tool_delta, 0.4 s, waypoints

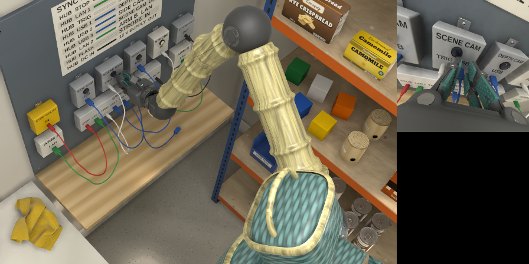R -108 1382 1139, -58 38 72, 76 -5 64, 16. Base. Camera 1696, 9 82 56, 99 -11 0

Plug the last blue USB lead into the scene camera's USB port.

R503499508500515502484 B500500500
